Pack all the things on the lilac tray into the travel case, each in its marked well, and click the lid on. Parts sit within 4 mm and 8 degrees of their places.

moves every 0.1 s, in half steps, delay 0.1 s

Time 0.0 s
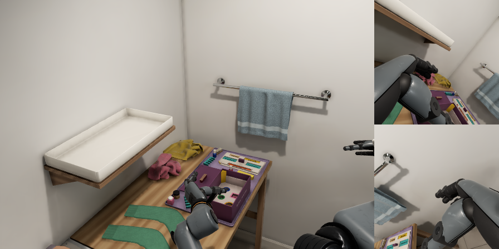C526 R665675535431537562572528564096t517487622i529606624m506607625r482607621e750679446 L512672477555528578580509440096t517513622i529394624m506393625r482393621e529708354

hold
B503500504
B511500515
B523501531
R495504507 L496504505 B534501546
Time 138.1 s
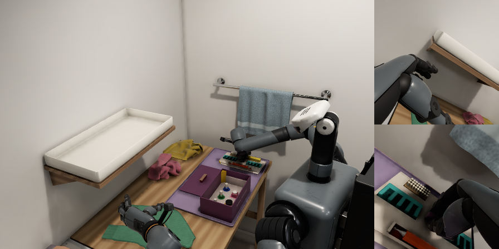C526 R570740625502600500555499584007t517534623i524557625m506558624r487540562e636669569 L459672455510528595599509487096t517513622i529394623m506393625r482393621e533708355

R501470498
R498482499
Rm500492496r500501497
R500498500
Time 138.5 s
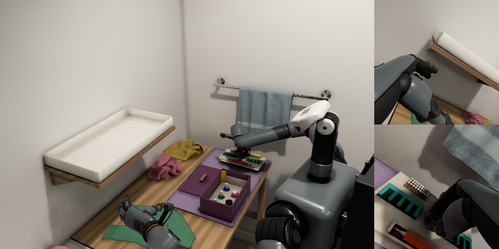C526 R570735625502600500555499584007t517534623i524557625m506557624r487540560e637667569 L459672455510528595599509487096t517513622i529394623m506393625r482393621e533708355

hold
hold
Rr500501499
R500488500500498500500
R500472500502494501500
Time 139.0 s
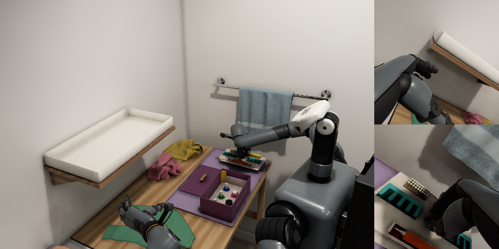C526 R570735625502600500554499584007t517534623i524557625m506557624r487542557e637667569 L459672455510528595599509487096t517513622i529394623m506393625r482393621e533708355

R500460500502486501500
R501460498500474500500
R501462498500466500500
R499462497500462500500
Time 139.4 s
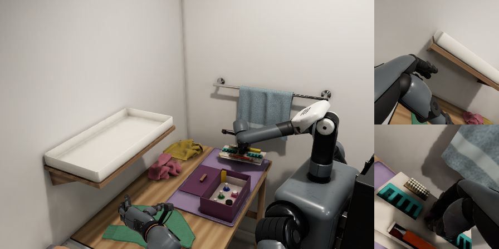C526 R570727625501600501542499591007t517534623i524557625m506557624r487542557e641663568 L459672455510528595599509487096t517513622i529394623m506393625r482393621e534708355

R500462496500462500500
R499462493500462500500
R499462493500462500500
R497462492500464500500
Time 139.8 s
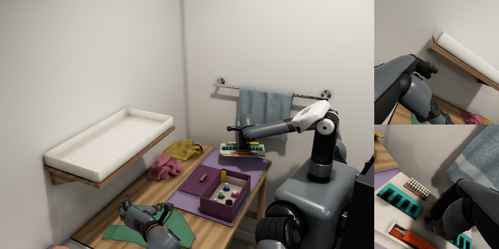C526 R569719624501600501514499599007t517534623i524557625m506557624r487542557e649658566 L459672455510528595599509486096t517513622i529394623m506393625r482393621e533708355

R497462492500464500500
R497462490500462500500
R496462488500462500500
R496464488500464500500
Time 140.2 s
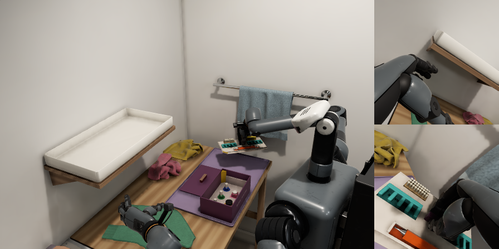C526 R568711622502600501485500599007t517534623i524557625m506557624r487542557e655654562 L459672455510528595599509487096t517513622i529394623m506393625r482393621e533708355

R494464487500464500500
R495466485500462500500
R493466484500462500500
R492466482500462500500
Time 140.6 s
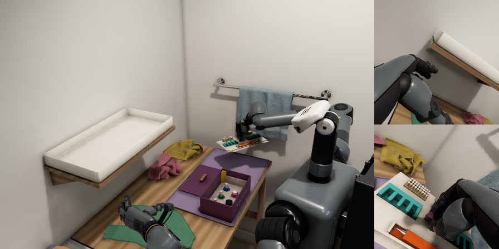C526 R567704620502600501458500591007t517534623i524557625m506557624r487542557e660650559 L459672455510528595599509487096t517513622i529394623m506393625r482393621e534708355

R493466480500464500500
R493468480500464500500
R493468480500462500500
R491470479500462500500
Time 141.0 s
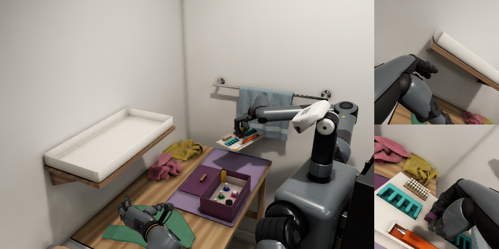C526 R565697615501600501434500575007t517534623i524557625m506557624r487542557e662647556 L459672455510528595599509487096t517513622i529394623m506393625r482393621e533708355

R492470477500462500500
R491472475501464498500
R489474474501464498500
R489476474498462499500
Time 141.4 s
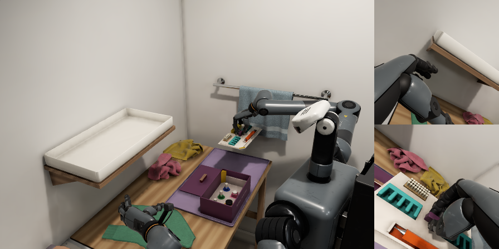C526 R563691610501600502416500554007t517534623i524557625m506557624r487542557e663645555 L459672455510528595599509487096t517513622i529394623m506393625r482393621e534708355

R490476472498462499500
R490476472500462500500
R490478470500462500500
R490480470501462498500e490492504
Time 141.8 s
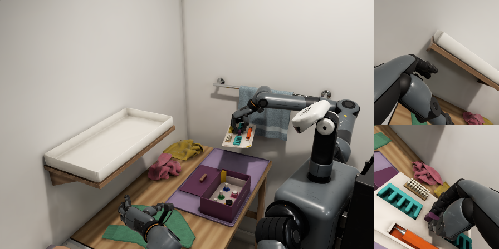C526 R561686604501600501404501527007t517534623i524557625m506557624r487542557e662645556 L459672455510528595599509487096t517513622i529394623m506393625r482393621e534708355

R488482470501462498500
R487482469500464500500
R487486467500464500500
R489486468501462498500
